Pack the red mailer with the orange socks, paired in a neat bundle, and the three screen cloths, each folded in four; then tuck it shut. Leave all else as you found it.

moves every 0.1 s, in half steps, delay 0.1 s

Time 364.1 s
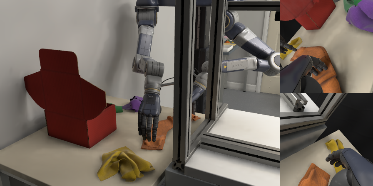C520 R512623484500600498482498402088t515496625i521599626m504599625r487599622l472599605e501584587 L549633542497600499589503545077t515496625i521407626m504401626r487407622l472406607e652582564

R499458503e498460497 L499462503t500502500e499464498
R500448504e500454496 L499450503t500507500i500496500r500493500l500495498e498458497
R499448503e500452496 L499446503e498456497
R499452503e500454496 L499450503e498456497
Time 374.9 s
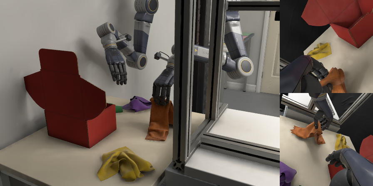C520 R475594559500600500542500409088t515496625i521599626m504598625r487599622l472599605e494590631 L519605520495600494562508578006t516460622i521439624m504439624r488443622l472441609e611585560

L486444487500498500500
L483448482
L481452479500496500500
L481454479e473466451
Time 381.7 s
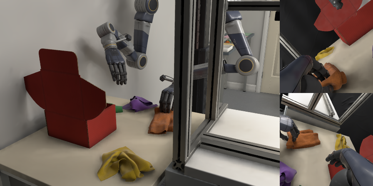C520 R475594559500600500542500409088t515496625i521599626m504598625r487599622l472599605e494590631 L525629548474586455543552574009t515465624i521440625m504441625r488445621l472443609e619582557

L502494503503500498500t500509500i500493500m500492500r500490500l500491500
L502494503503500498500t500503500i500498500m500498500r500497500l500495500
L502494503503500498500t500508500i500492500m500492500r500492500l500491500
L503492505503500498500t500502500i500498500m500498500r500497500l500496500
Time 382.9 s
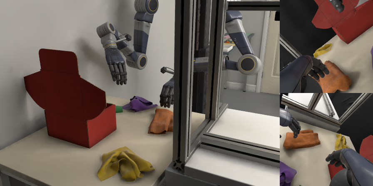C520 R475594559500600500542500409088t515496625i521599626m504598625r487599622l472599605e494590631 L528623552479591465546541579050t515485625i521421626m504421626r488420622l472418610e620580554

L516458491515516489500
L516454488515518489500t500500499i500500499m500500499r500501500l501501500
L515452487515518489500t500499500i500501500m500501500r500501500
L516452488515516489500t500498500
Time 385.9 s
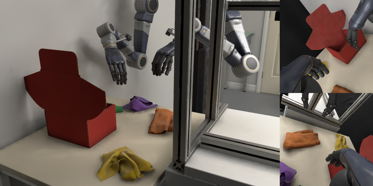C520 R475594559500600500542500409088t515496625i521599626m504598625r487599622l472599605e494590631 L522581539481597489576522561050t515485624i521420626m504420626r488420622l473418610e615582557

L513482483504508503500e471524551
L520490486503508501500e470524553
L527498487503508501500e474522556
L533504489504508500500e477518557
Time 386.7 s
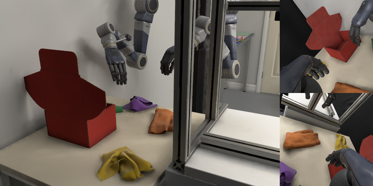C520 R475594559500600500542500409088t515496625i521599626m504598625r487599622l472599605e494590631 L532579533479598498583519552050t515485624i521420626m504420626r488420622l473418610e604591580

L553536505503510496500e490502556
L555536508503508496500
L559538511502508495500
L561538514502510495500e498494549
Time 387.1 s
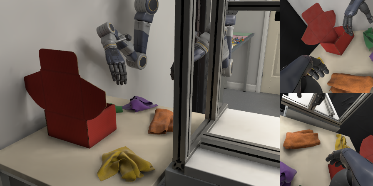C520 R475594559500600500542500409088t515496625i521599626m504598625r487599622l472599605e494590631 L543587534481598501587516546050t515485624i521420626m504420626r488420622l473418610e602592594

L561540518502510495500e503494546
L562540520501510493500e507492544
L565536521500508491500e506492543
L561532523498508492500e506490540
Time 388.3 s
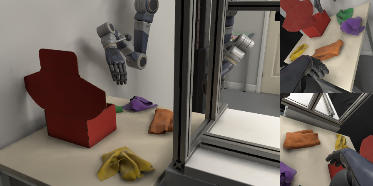C520 R475594559500600500542500409088t515496625i521599626m504598625r487599622l472599605e494590631 L580606546496600501596503529050t515485624i521420626m504420626r488420622l473418610e606586619

L525506511500504496500e506496510
L518504511e504496507
L511502508499502498500
hold
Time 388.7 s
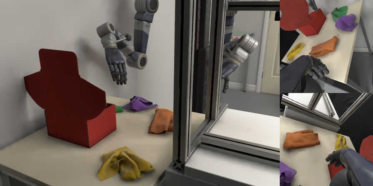C520 R475594559500600500542500409088t515496625i521599626m504598625r487599622l472599605e494589631 L586608548499600500597501526050t515485624i521420626m504420626r488420622l473418610e607584622

hold
R504500500m500499500l500499500
R524506486500510500500t500503500i500499500r500499500
R548514471500518500500t500508501i500496501m500498500l500499500
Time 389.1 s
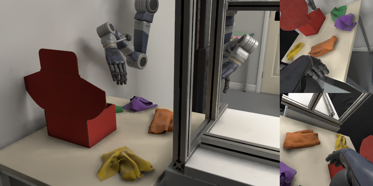C520 R475594559500600500542500409088t515496625i521599626m504598625r487599622l472599605e494589631 L586608549500600500597500526050t515485624i521420626m504420626r488420622l473418610e607584622

R560518464497522499500t500501500i500499500m500499500
R560518464497524499500t500504500i500497500m500498500r500499500l500500501 L503500501
R558518465498524501500t500499500i500502500m500499500
R557518463498522501500t500504500i500499500m500498500r500498500l500499501
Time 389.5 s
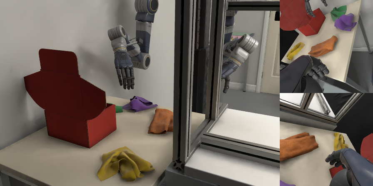C520 R487598552500600500527499404081t515500625i521596626m504597625r487598622l472598605e500591634 L586608549500600500597500526050t515485624i521421626m504420626r488420622l473418610e607584622

R557518463497522499500t500497499i500500499m500499500
R558518465497522499500t500498499i500498499
R558516465498522501500r500499500
R558516465498524501500i500499500m500499500r500499500l501499501
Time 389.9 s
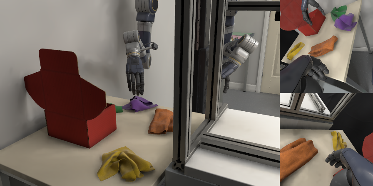C520 R499602544500600499510499401080t515500624i521595625m504595625r487596622l472597606e502591635 L586608549500600500597500526050t515485624i521420626m504420626r488420622l473418610e607584622

R557520466497524499500
R553524468497522499500
R550530470500518500500
R546536472500514500500
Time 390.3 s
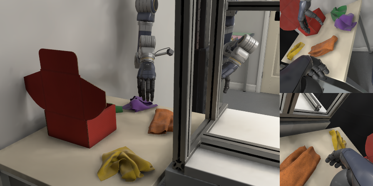C520 R511607536500600498493498400080t515499624i521594625m504594625r487595622l473596607e502591632 L586608549500600500597500526050t515485624i521420626m504420626r488420622l473418610e607584622

R543540474497512499500
R540542477497512499500
R538544478500512500500
R537542479500512500500
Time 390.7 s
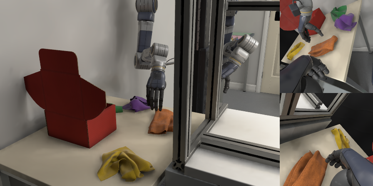C520 R521615529500600498483498402080t515499624i521594625m504594625r487595622l473596607e502590627 L586608549500600500597500526050t515485624i521421626m504420626r488420622l473418610e607584622

R523524487
hold
hold
R499498503
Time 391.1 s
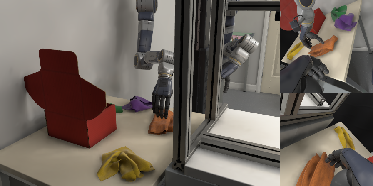C520 R526621526499600498477498403080t515499624i521594625m504594625r487595622l473596607e503589624 L586608548500600500597500526050t515485624i521421626m504420626r488420622l473418610e607584622

R499502503
R499514503
R497526504
R497532504
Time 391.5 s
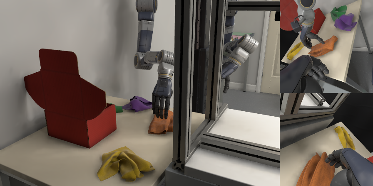C520 R526622526499600498478498403080t515499624i521594625m504594625r487595622l473596607e503589624 L586608549500600500597500526050t515485624i521421626m504420626r488420622l473418610e607584622

R497530504
R497522504
R499514503
R499510503
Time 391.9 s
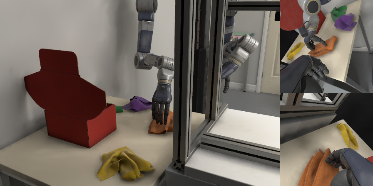C520 R525629527500600498478498403080t515499624i521594625m504594625r487595622l473596607e503590626 L586608549500600500597500526050t515485624i521420626m504420626r488420622l473418610e607584622

R501510502
R499510503
R499510503t500501500
hold
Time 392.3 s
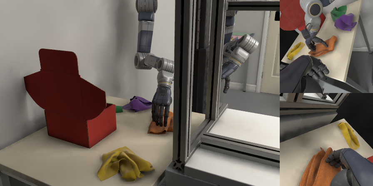C520 R525631527500600498478498403081t515499624i521594625m504594625r487595622l473596607e503590627 L586608549500600500597500526050t515485624i521421626m504420626r488420622l473418610e607584622

hold
Rt500501501
hold
hold
hold
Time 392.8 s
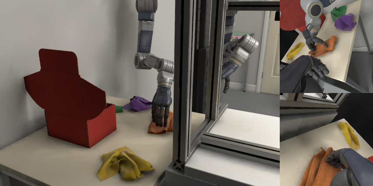C520 R525631527500600498478498403080t515499625i521594625m504594625r487595622l473596607e503590627 L586608549500600500597500526050t515485624i521421626m504420626r488420622l473418610e607584622

Rt500503500i500497500m500497500r500497500l500498501
Rt500502500m500499500r500493500l500495502
Rt500507501i500495501m500498500l500494502
Rt501512501i500493501m500496500r500495500l500495502
hold
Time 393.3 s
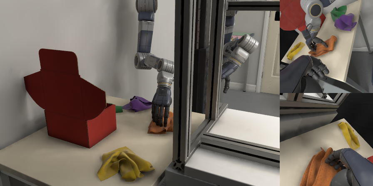C520 R525631527500600498478498403076t515501625i521591626m504593625r487589622l473590609e503590627 L586608549500600500597500526050t515485624i521420626m504420626r488420622l473418610e607584622

Ri500495500
Rt500507500i500496500m500497500r500497500l500498500
R501504502498500501500t500506500i500496500m500497500r500497500l500497500
Rt500507499i500496500m500496500r500496500l500497500
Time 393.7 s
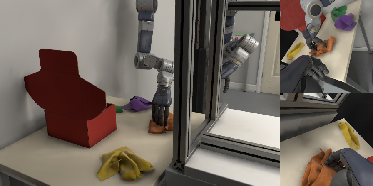C520 R525631527500600498478498403063t515509625i521585626m504589625r488586622l473587610e503590627 L586608549500600500597500526050t515485624i521420626m504420626r488420622l473418610e607584622

Rt501507499i500495499m500496500r500496500l500497500
Rt501507499i500495499m500495500r500496500l500496500
R499504503t501508499i500493499m500493500r500494500l500494500
Rt500508499i500493500m500492500r500493500l500494500
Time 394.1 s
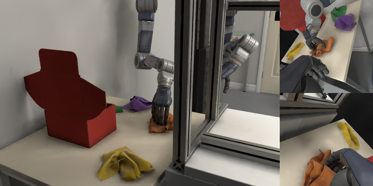C520 R525631527499600497478497403052t515515624i521580625m504584625r488581622l473582610e503590627 L586608549500600500597500526050t515485624i521420626m504420626r488420622l473418610e607584622

Rt500508499i500493500m500493500r500493500l500494500
R502504503497500499500t500508499i500494500m500494500r500494500l500494500
Rt500507499i500494499m500494499r500494500l500495500
R499502503t501507499i500494499m500495499r500495500l500495500
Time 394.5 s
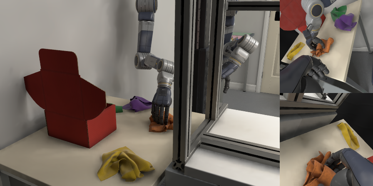C520 R525632527499600496478496403036t515523623i521572625m504576625r488573622l473574610e504590627 L586608549500600500597500526050t515485624i521420626m504420626r488420622l473418610e607584622

R499502503498500501500t501506499m500495499r500496500l500496500
Rt501506499i500496500m500496500r500497500l500496500
Ri500496500r500497500
R499502503498500501500t500504500i500496500m500497501r500497500l500497500
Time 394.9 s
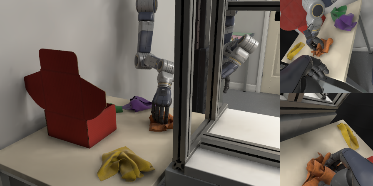C520 R525632527499600495478495403026t516528623i521568624m504571624r488568622l472569610e504590628 L586608549500600500597500526050t515485624i521420626m504420626r488420622l473418610e607584622

Rt500505499i500496499m500497500r500497500l500497500
R501502502497502499500i500496500m500496500r500497500
R502502503496502500500t500505499i500496499r500497500l500497500
R500502504i500496500m500497500
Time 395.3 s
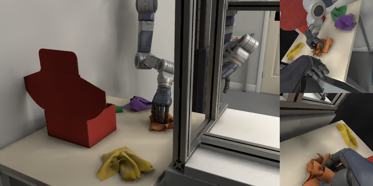C520 R525632526499600493477493403021t515530622i521565625m504567625r488564622l472566610e504590629 L586608549500600500597500526050t515485624i521420626m504420626r488420622l473418610e607584622

Rt500505499i500496499r500498500
Rt500505499i500496499m500497499r500498500l500499500
Rt500506499i500496499r500498500l500498500
hold
Ri500496499m500498500
Ri500495499r500498500
Rt501506499m500497500l500499500
hold
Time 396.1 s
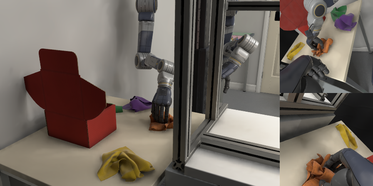C520 R525631527498600493477492403017t515532623i521563625m504564625r487561622l472562610e504590630 L586608549500600500597500526050t515485624i521420626m504420626r488420622l473418610e607584622

Rr500498499
R501494502t500507498i500495499m500497499l500499500
R501486502
R499482503t500507498i499495499r500498500l500499500
R499480503i499495499
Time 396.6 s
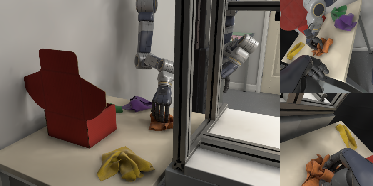C520 R525630527498600493477493403015t516532623i521562625m504563624r487560621l472561610e504590629 L586608549500600500597500526050t515485624i521420626m504420626r488420622l473418610e607584622

R498476501m500498500
R498470501i500495499l500499500
R496462500t501508499
R491456500500504500500t501508498i500494498m500498499r500498500
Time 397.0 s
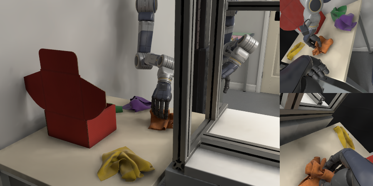C520 R525625527498600493477492403014t515532623i521561625m504562625r487559622l472560610e504590629 L586608549500600500597500526050t515485624i521420626m504420626r488420622l473418610e607584622

R490450499m500497499l501499500
R490446499500504500500t500509497
R488446500502506499500t500509498l500499500
R488446500i500494499
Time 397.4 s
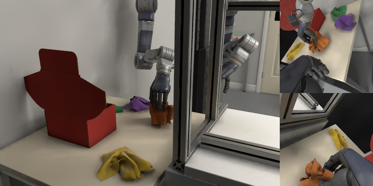C520 R523615526498600493475492404014t516532623i521561625m504561625r487558622l473559610e503590626 L586608549500600500597500526050t515485624i521420626m504420626r488420622l473418610e607584622

R488446500500504500500r500498499
R488444500501504502500m500497499l500499500
R486446499501504502500t501510497i500493498r500497499
R478450498500506500500m500496499l500499500e487490473
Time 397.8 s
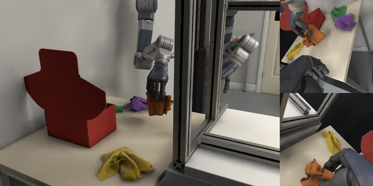C520 R520603526498600493471493404013t515532624i521561625m504561625r487557622l472558610e502588620 L586608549500600500597500526050t515485624i521420626m504420626r488420622l473418610e607584622

R467454498
R457458497500504500500i499493498
R450462496500504500500
R445464496500506500500l500499500
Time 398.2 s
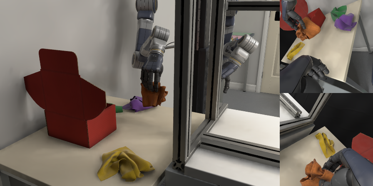C520 R514593525498600494468493405013t515532624i521560625m504560625r487556622l472557610e500586615 L586608549500600500597500526050t515485624i521420626m504420626r488420622l473418610e607584622

R445464496500506500500
R442464496
R442466496500504500500
R447468495500506500500
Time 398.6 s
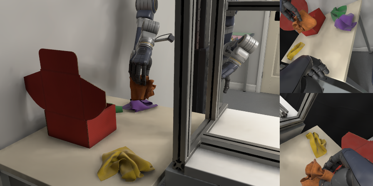C520 R502586523498600494465493407013t515532624i521560626m504560625r487556622l472556610e496584611 L586608549500600500597500526050t515485624i521420626m504420626r488420622l473418610e607584622

R469478499
R489492501t501511497
hold
hold
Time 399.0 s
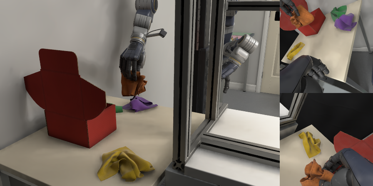C520 R494581522498600494462494408013t515532624i521560626m504560625r487556622l472556610e494582609 L586608549500600500597500526050t515485624i521420626m504420626r488420622l473418610e607584622

hold
Rt501510497
hold
R501500502i500494498
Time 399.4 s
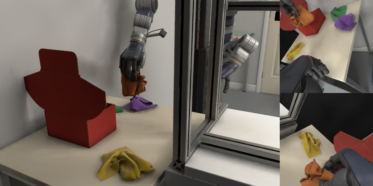C520 R494581522498600494462493408013t515532624i521560625m504560625r487556622l472556610e494582609 L586608549500600500597500526050t515485624i521421626m504420626r488420622l473418610e607584622

hold
hold
R501498502
hold
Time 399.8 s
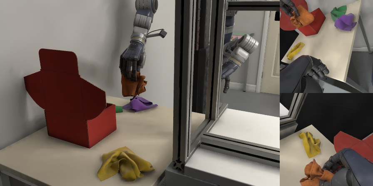C520 R494581522498600494462493408013t515532624i521560625m504560625r487556622l472556610e494582609 L586608549500600500597500526050t515485624i521421626m504420626r488420622l473418610e607584622

hold
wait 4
R511518496490502506500
R521538488478504510500
R527546487475504512500
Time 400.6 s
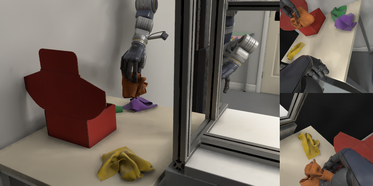C520 R496584521495599489462488408013t515532624i521560625m504560625r487556622l472556610e495583610 L586608548500600500597500526050t515485624i521420626m504420626r488420622l473418610e607584622

R527546487475504512500
R526546485475504512500
R524546486473504513500
R526546485473502513500
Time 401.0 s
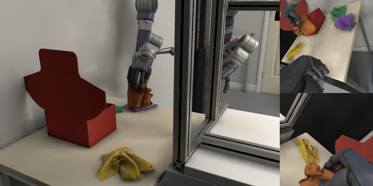C520 R501594517485594471461467414013t515532624i521560625m504560625r487556622l472556610e500588622 L586608549500600500597500526050t515485624i521421626m504420626r488420622l473418610e607584622

R526548485475502512500
R526546485474504510500
R525546488474504510500
R524546489475504512500
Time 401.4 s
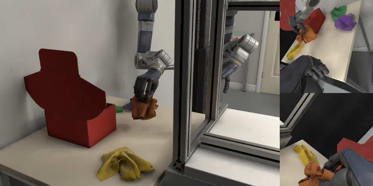C520 R506604512477585454463448423012t515533624i521560625m504560625r487556622l472556610e503590630 L586608549500600500597500526050t515485624i521420626m504420626r488420622l473418610e607584622

R521546493476504511500
R517542497483502507500
R513538502490500503500
R509532508494500501500
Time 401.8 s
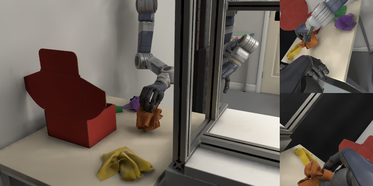C520 R510614510470576443465435432012t515533624i521560625m504560625r487556622l472556610e504591631 L586608549500600500597500526050t515485624i521421626m504420626r488420622l473418610e607584622

R509530516495500503500i500493498
R509524520
R511520524
R513516527i499494498
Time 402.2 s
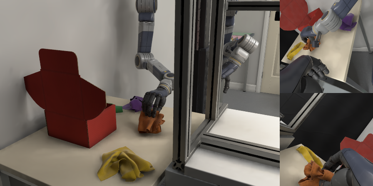C520 R512620513469574440466433434012t515533624i522559625m504560625r487556622l472556610e504591633 L586608549500600500597500526050t515485624i521420626m504420626r488420622l473418610e607584622

R516514528
R515510526t501509498
R515512526
R515512526t501508498
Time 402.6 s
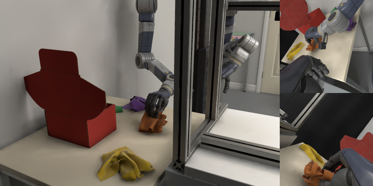C520 R516623519470574440466433434012t515533624i521559625m504560625r487556622l472556610e505592637 L586608549500600500597500526050t515485624i521421626m504420626r488420622l473418610e607584622

R515510526m500498500r500498500
R515512526t501506499i500495499
R514510524i500496499
R512512525t500505499r501498500l501499500
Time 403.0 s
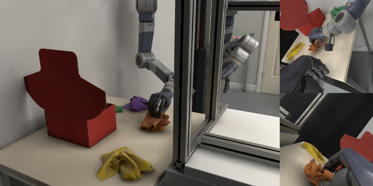C520 R519626524470574440466433434013t515532624i521559626m504560625r487555622l472556610e506592640 L586608549500600500597500526050t515485624i521420626m504420626r488420622l473418610e607584622

R511510524t500505499r501497500
R509506516t500504499
Rt500504499i500497499l500499500
Rt500504499
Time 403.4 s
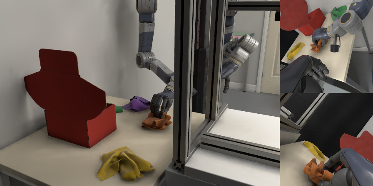C520 R521628528469574440466433434013t515531625i521559626m504559625r488554622l473555610e506592643 L586608549500600500597500526050t515485624i521421626m504420626r488420622l473418610e607584622

R498500501t500504499
hold
Rt500504499m500499500
hold
Rt500504499i500498500
R501486502495500503500
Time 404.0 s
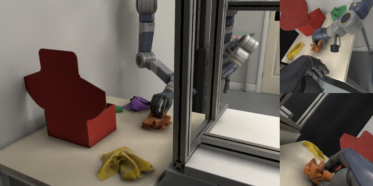C520 R521628528469574440466433434014t515530625i521559626m504559625r488554622l473555610e506592643 L586608549500600500597500526050t515485624i521420626m504420626r488420622l473418610e607584622

R503468501487498505500
R503456498483496507500
R502454499482496508500
R502458499481498511500
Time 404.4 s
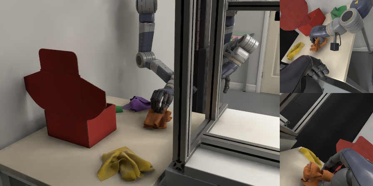C520 R521621527468567433470426440014t515531625i521559626m504559626r488553622l473555610e506592644 L586608549500600500597500526050t515485624i521420626m504420626r488420622l473418610e607584622

R503464501481498511500
R504472500478496510500
R504480503475494509500
R507492505472494511500
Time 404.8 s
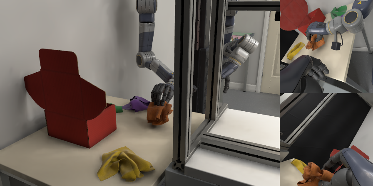C520 R522613526465553423478415451014t515531625i521559626m504559626r488553622l473555610e506592645 L586608549500600500597500526050t515485624i521421626m504420626r488420622l473418610e607584622

R508504509473494513500
R509510511482494508500
R510518513
R512524516502500499500
